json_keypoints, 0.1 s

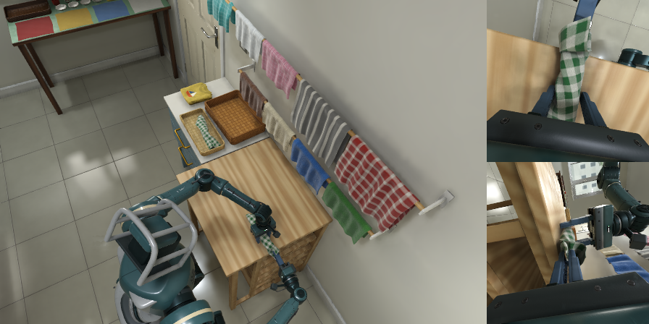R 519 -71 17, 6 100 -1, -5 1 100, 5. L 509 23 16, 1 -14 -99, -100 -1 -1, 49. Base. Camera 76 -468 1510, 30 50 -81, 88 -48 3
{"right": {"points": [512.1, -191.2, 18.2, 519.5, -71.6, 4.6, 518.3, -71.3, 29.7]}, "left": {"points": [507.5, 39.7, 134.4, 474.6, 22.4, 15.2, 543.2, 23.3, 15.9]}, "base": [0.0, 0.0, 0.000]}

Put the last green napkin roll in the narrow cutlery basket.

{"right": {"points": [512.0, -191.2, 18.2, 519.4, -71.5, 5.1, 518.3, -71.3, 29.6]}, "left": {"points": [507.2, 39.8, 134.1, 476.0, 22.6, 14.9, 541.6, 23.5, 15.7]}, "base": [0.0, 0.1, 0.000]}
